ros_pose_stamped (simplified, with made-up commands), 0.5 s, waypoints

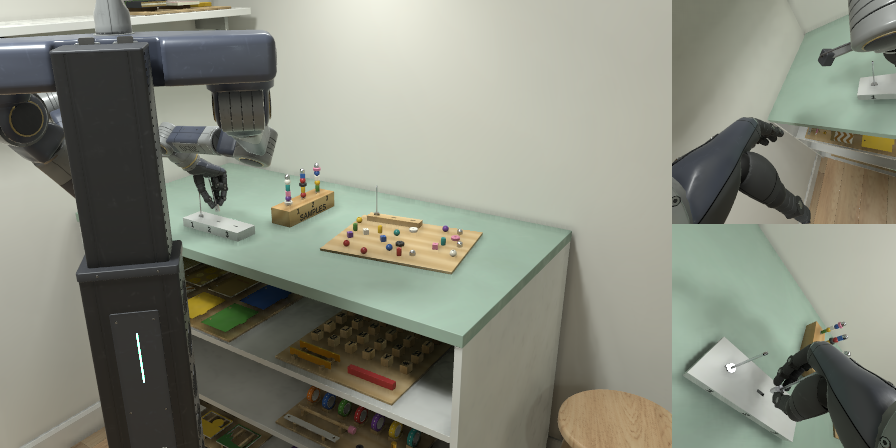R 599 -125 85, -17 -18 -97, 70 -71 1, 6, tips 14 35 124, 23 56 125, 6 57 125, -10 42 58, -22 41 52. L 495 183 218, 0 0 -100, -100 0 0, 96, tips 15 12 123, 21 -106 124, 4 -106 125, -13 -107 122, -28 -104 102. Base. Camera -1185 -183 683, 92 -15 -36, -17 -99 -2
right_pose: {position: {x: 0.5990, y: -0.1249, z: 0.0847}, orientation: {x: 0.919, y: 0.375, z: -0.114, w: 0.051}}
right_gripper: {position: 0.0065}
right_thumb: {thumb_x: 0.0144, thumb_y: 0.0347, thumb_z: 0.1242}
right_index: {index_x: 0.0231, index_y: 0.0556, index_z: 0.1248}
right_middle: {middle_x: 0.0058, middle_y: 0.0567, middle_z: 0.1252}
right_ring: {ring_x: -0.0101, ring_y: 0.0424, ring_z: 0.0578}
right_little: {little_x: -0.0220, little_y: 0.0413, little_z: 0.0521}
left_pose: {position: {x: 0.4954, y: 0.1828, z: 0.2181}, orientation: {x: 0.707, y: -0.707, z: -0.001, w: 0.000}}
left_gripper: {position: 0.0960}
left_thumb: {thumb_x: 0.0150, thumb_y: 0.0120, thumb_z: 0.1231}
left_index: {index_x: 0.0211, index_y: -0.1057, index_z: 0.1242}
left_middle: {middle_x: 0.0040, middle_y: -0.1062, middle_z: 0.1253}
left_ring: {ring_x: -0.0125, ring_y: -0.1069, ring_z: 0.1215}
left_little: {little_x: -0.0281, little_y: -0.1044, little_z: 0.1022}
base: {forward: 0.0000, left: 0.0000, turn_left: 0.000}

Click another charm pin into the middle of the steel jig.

right_pose: {position: {x: 0.5995, y: -0.1242, z: 0.0781}, orientation: {x: 0.918, y: 0.376, z: -0.113, w: 0.051}}
right_gripper: {position: 0.0000}
right_thumb: {thumb_x: 0.0142, thumb_y: 0.0416, thumb_z: 0.1222}
right_index: {index_x: 0.0227, index_y: 0.0534, index_z: 0.1241}
right_middle: {middle_x: 0.0057, middle_y: 0.0525, middle_z: 0.1234}
right_ring: {ring_x: -0.0105, ring_y: 0.0418, ring_z: 0.0585}
right_little: {little_x: -0.0213, little_y: 0.0413, little_z: 0.0528}
left_pose: {position: {x: 0.4954, y: 0.1824, z: 0.2181}, orientation: {x: 0.707, y: -0.707, z: -0.001, w: 0.000}}
base: {forward: -0.0001, left: 0.0001, turn_left: 0.000}
